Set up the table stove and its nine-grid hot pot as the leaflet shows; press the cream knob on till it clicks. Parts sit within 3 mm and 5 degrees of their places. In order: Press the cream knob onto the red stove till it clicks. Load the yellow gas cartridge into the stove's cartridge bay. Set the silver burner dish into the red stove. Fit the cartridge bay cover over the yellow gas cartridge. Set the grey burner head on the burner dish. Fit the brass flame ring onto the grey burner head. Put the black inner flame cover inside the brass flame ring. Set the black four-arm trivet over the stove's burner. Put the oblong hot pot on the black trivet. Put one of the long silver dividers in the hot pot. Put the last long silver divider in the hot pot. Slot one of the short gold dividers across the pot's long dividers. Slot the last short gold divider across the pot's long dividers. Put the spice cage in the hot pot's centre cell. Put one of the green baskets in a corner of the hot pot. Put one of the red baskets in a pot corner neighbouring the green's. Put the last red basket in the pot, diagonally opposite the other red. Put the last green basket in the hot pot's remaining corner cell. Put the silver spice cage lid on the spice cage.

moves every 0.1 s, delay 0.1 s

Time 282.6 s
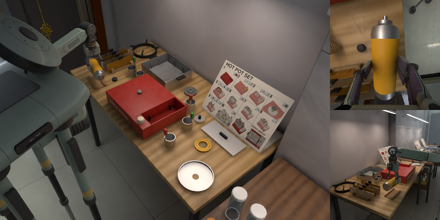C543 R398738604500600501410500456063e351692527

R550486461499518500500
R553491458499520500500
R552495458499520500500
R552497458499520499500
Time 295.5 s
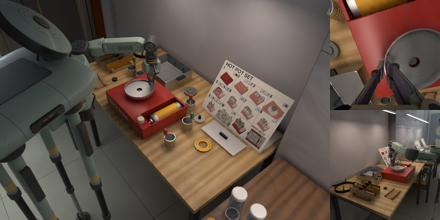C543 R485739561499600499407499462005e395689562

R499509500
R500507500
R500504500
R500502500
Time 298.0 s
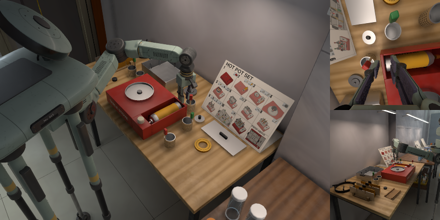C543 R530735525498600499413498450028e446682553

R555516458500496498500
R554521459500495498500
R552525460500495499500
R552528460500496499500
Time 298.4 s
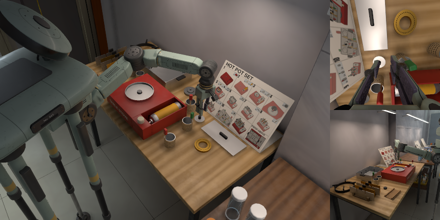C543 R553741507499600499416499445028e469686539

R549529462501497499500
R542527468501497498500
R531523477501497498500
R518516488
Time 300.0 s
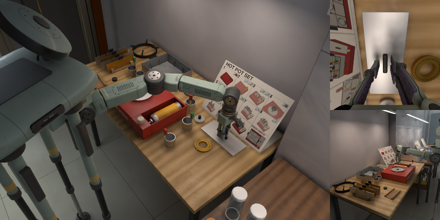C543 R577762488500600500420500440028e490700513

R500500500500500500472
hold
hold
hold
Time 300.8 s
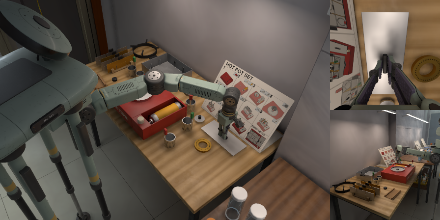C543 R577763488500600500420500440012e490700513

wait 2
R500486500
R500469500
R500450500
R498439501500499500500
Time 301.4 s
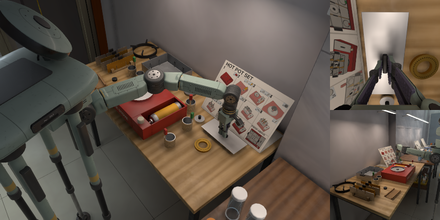C543 R577757488500600500420500440012e490697513

R492438503500495500500
R485445506500491500500
R474457511500485500500
R464469514499479501500
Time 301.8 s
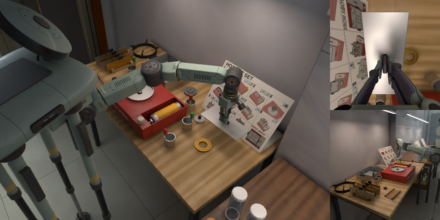C543 R574733489501600500424501435012e487685513

R452482519499472501500
R445492522499468501500
R439499525500465501500
R436503525499463501500e446492547
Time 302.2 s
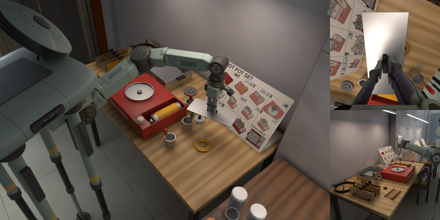C543 R556725496501600500452501412012e473677530

R436504524499463501500e447500542
R437505525499463501500e445501537
R437505525499463502500e445507534
R437505525499463502500e443506528
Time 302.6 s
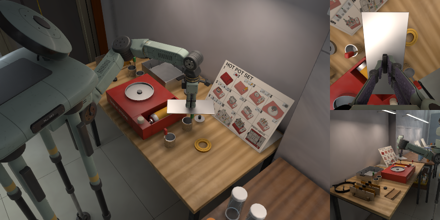C543 R531726506502600501502501400012e450674548

R439509524499464501500
R444514521500468501500
R459518515500476501500
R476519509499485501500
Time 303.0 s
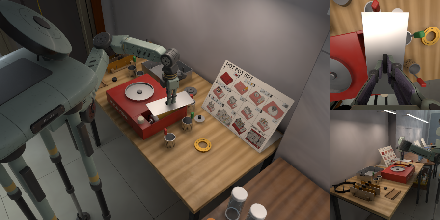C543 R506729516501600501549500413012e425675557

R490514505499493501500
R496507502
hold
hold
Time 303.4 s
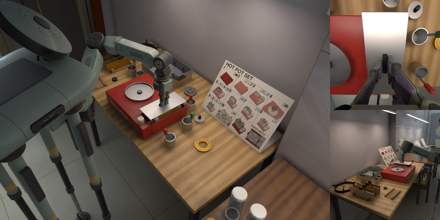C543 R500735518500600500561500420012e419676559

hold
R501508499
R501516499
R500518499
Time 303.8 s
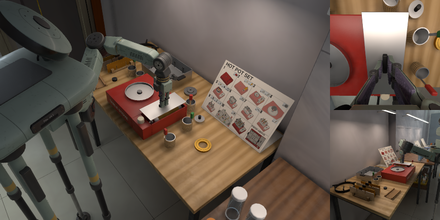C543 R500737518500600500560500420012e419677559

R500512500
R500508500
R500507500
hold
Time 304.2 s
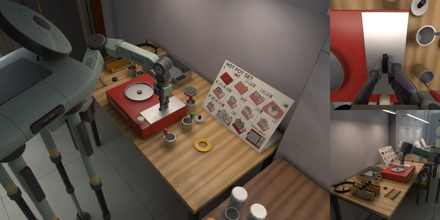C543 R500742518500600500560500420012e419679560

hold
R500500500501500500510
R500500500501500500508
hold
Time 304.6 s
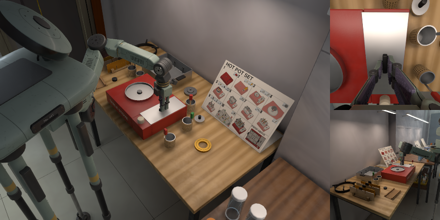C543 R500743518500600501560500420015e420679560

hold
R500498500
R500489500
R501478501500501500540
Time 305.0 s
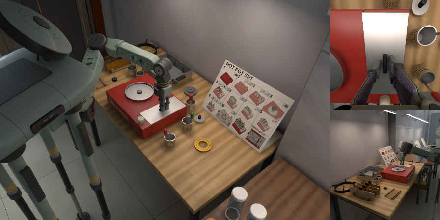C543 R500742518500600501560501420020e420679560

R504470506500502500540
R508471512500504500540
R514481521500507500540
R520494529500509500540
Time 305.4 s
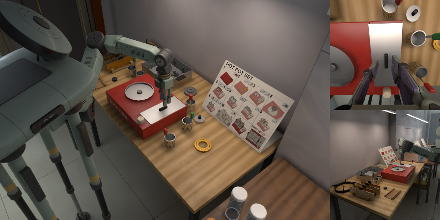C543 R502731521500600501557500418038e419675558

R526508539500512500540
R531516545500515500540
R533521549500516500536
R534522551500517500500
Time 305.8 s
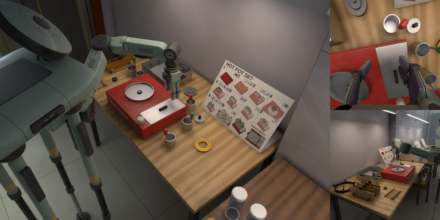C543 R513734537500600500541500409074e424680559

R534523552501517499500
R534522551501517499500
R534522551501517499500
R534523551501516499500
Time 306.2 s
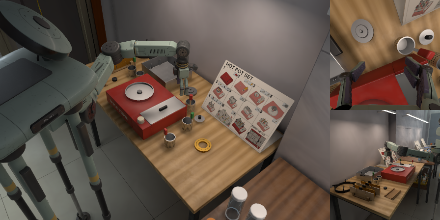C543 R527743558500600499519499402096e435689559

R533525548502515499500
R529526543502514499500
R521525531502511499500
R513522519501506499500
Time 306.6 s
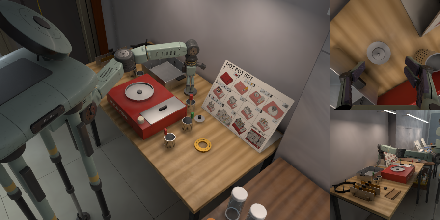C543 R539753577499600499498499400096e451696554

R507514509501503499500
hold
R501501500
hold
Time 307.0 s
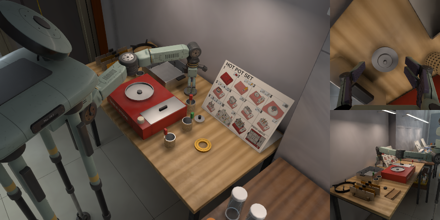C543 R541758580500600500494500400096e456700552

hold
R500511500
R500520500
R500523500
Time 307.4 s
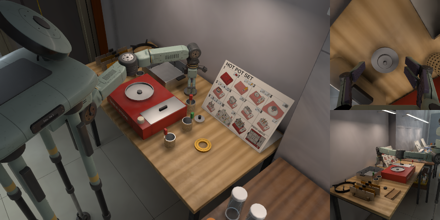C543 R541760580500600500494500400096e455701552

R500518500
R500510500
R500504500
hold
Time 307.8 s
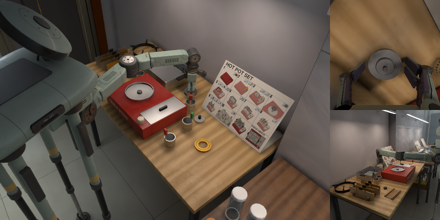C543 R541767580500600500494500400096e455704553

R500500500501500500471
hold
R500500500500500500500
hold
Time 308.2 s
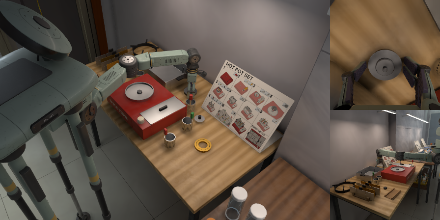C543 R541767580500600501494501400088e455704553

hold
hold
hold
hold
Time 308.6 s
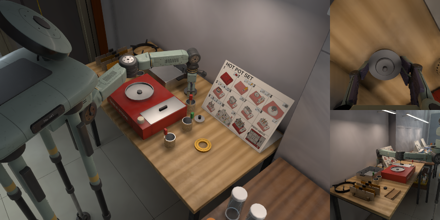C543 R541767580500600501494501400074e455704553

hold
R500500500500500500490
hold
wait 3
R499486500
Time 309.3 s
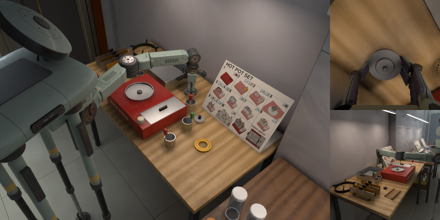C543 R541767580500600501494501400074e455704553

R496470499
R489455496
R480451493
R468456489500501500500
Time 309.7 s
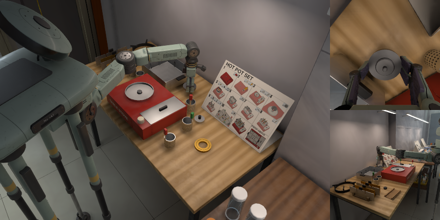C543 R538754579501600501494501400074e452699554

R456463484
R444472480499502501500e441485518
R437479478499502501500
R433486476499502501500
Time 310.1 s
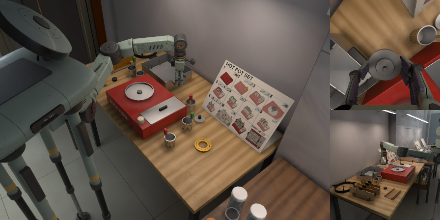C543 R519740572501600502492502400074e433690560

R433491475498502501500
R431494475498502501500
R432497476499502501500
R433500476
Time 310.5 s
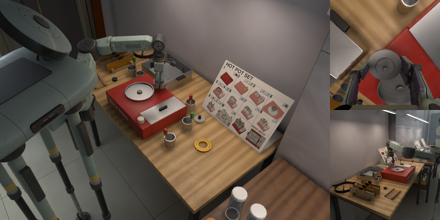C543 R492737562501600502489502401074e405687563

R439502477499501501500
R452504482
R467505488499501501500
R483505494
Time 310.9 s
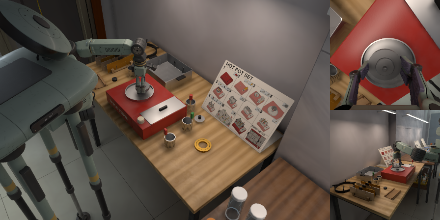C543 R469738554501600502487502401074e381687559

R493503498
hold
R500500500
hold
hold
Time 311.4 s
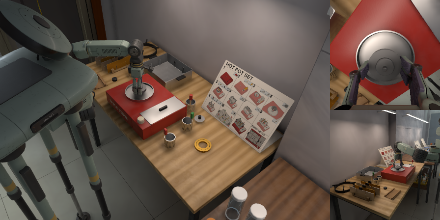C543 R466739553500600501487501401074e377688557

R501504499499500500500
R501509499
R500511500
R500510500
R500508500
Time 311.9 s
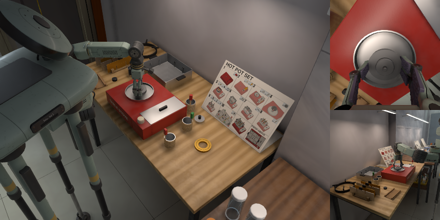C543 R467742553500600500487500401074e377690558

R500507500
hold
hold
R500500500
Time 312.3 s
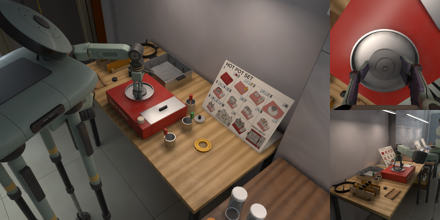C543 R467745553500600500487500401074e376691558

hold
R500501500500500500516
hold
hold
hold
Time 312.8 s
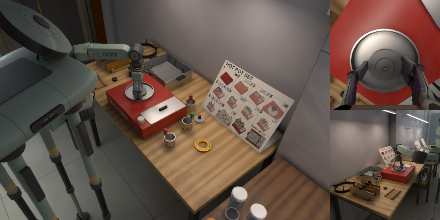C543 R467745553500600500487500401084e376691558

hold
hold
R500497500
R501485499
R503472498500500500510
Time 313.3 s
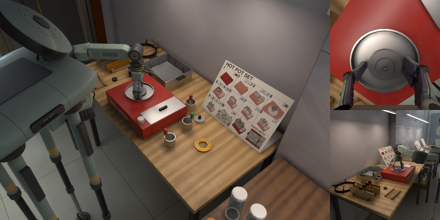C543 R467745553500600500487500401090e376691558

R509465491
R517467483
R530478472e535484506
R540489463500499501500
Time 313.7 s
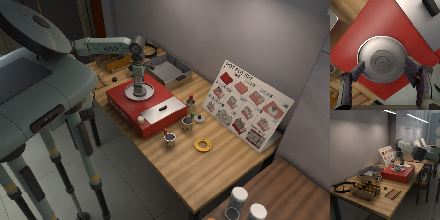C543 R470732550501600500487501401099e381684558

R547499456
R551502452499499500500
R553503450499499499500
R552504451500498499500
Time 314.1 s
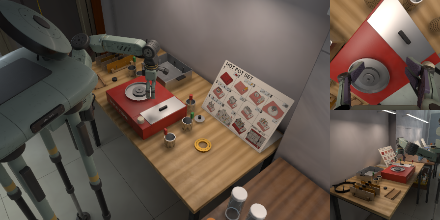C543 R488730533499600500488500401100e403678560

R552503450e569499491
R553503450500499499500e571512490
R552503451499499499500e569511484
R553502450e566503475
